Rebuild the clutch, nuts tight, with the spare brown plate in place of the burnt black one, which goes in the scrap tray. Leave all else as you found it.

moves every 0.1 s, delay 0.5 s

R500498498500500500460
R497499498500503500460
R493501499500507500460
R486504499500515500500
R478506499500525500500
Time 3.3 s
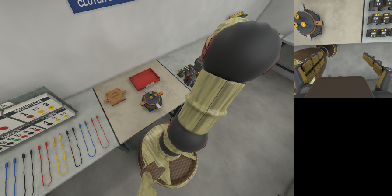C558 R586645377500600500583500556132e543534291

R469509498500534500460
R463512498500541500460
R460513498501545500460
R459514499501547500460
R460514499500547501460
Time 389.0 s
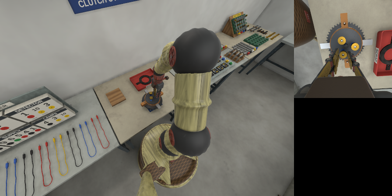C558 R520686373500600500432500573030e528541301

hold
hold
R500498499500502500489
R500498499500504500500
R500499499500509500500
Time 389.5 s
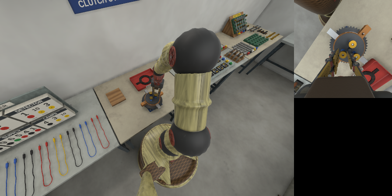C558 R520686373500600500403500522030e529541302

R501499499501517500500
R501498499501532500500
R501498498500547500500
R501498498500554500500
R501498498500555500500
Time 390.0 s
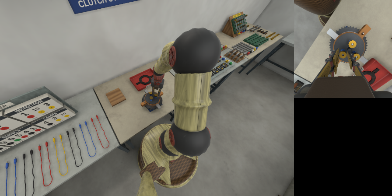C558 R520686373500600500403500526030e529541302

R501498498500555500490
R501498498499556500500
R501498498499556500500
R501498498500555499500
R500498498499555499500
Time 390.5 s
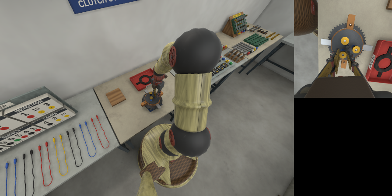C558 R520686373500600500446499584025e529541301

R500498498499556500500
R500498498500556500500
R500498498500555500500
R500498498500555500500
R500498498500556500500
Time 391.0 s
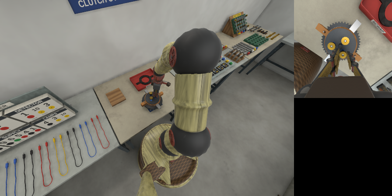C558 R520686373500600500544500590025e529541301

R500498498500556500500
R500498498500556500500
R500498498500556500500
R500498498500555500500
R500498498500555500500
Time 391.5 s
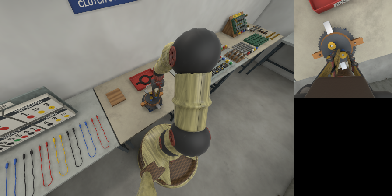C558 R520686373500600500600500509024e529541301

R500498498500556500500
R500498498500556500500
R500498499499555500500
R500498499499555500500
R500498499500556499500
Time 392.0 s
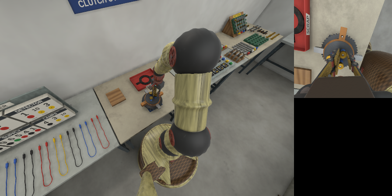C558 R520686373500600500567500426024e529541301

R500498499499556499500
R500498499500552500500
R500498499500533500500
hold
hold
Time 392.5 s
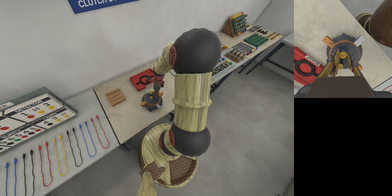C558 R520686373500600500472500404024e529541301

R500498499500500500500
hold
R500498499500500500510
R500498499500498500505
R500498499500496500500
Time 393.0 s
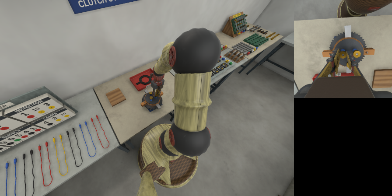C558 R520686373500600500416500446024e529541302

R500498499500491500500
R500498499500484500500
R501498498500468500500
R501498498500453500500
R500499499500446501500
R500499499500445501500
R501499499500445500500
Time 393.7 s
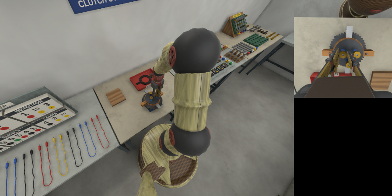C558 R520686373500600500424500435030e529541302

R501498499500444500500
R500498499500444500500
R500499499500445500500
R500499499500445500500
R500499499500445501500
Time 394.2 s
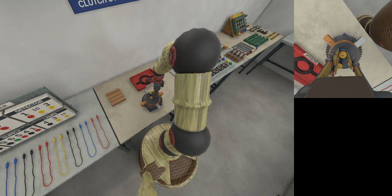C558 R520686373500600500499500400030e529541302

R500498499500444501500
R501498499500444500500
R501498499500444500500
R500499499500445500500
R500499499500445500500
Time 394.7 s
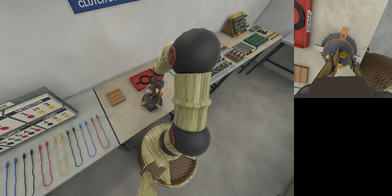C558 R520686373500600500585500447030e529541302

R500499499500445500500
R500498499500444500500
R501498499500444500500
R501498498500445501500
R500499498500445501500
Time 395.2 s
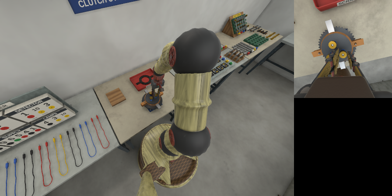C558 R520686373500600500589500545030e529541302

R500499499500444500500
R500499499500444500500
R500498499500445501500
R500498499500445501500
R501498499501445500500
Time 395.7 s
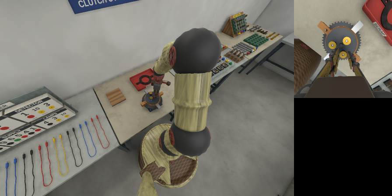C558 R520686373500600500498500600030e529541302

R501499499501448500500
R500499499500467500500
R500499499500488500500
hold
hold
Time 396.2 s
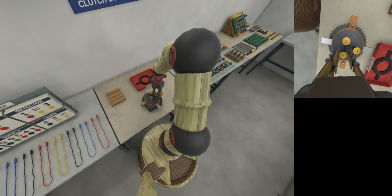C558 R520686373500600500413500550030e529541301

R500498499500502500485
R500498499500504500500
R500499499500509500500
R501499499500516500500
R501499499500532500500
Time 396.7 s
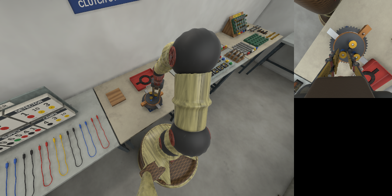C558 R520686373500600500403500522030e529541301

R501498499500547500500
R501498499500554500500
R501498499500555500500
R501498498500555499500
R501498498500556499500
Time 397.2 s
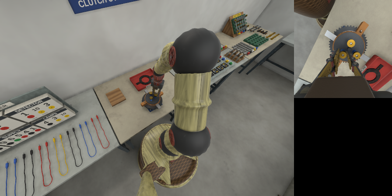C558 R520686373500600500412500548025e529541302

R501498498500556499500
R501498498500555500500
R501498498500555500500
R501498498500556500500
R501498498500556500500
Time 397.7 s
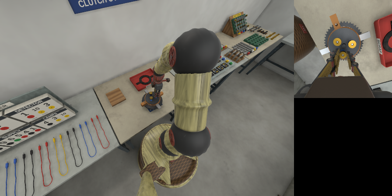C558 R520686373500600500495500600024e529541301

R501498497500555500500
R500498497499555500500
R500498497499556500500
R500498497499556500500
R500498497499556500500
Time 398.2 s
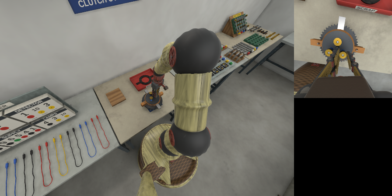C558 R520686373500600500583500556024e529541301

R500498498499555500500
R500498498499555500500
R499498498499556500500
R499498498500556499500
R499498498500555499500
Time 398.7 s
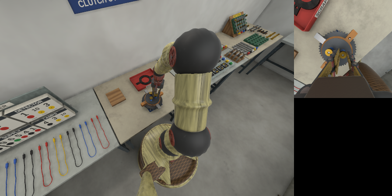C558 R520687373500600500591500458024e529541301

R499498498499555500500
R499498499499556500500
R500498499500556500500
R500498499500556500500
R500498499500553500500
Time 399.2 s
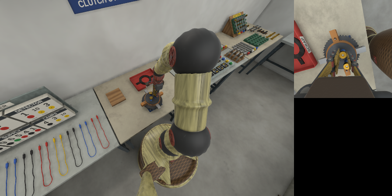C558 R520687373500600501522500402024e528541301

R500497498500535500500
R501497498500514500500
hold
hold
R500497499500501500510
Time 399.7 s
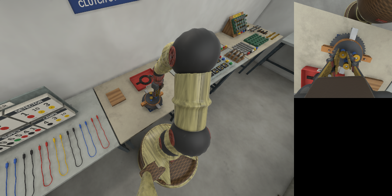C558 R520687373500600500424500435025e529541302

R500497499500501500508
hold
hold
hold
hold
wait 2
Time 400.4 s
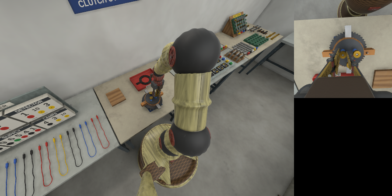C558 R520687373500600500416500445024e529541302

hold
hold
R501492498
R500483498
R498470495
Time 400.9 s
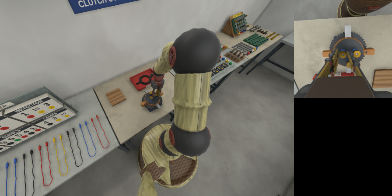C558 R520686373500600500416500446032e529541302

R496460492
R494452487
R492449483
R491451482
R492457485
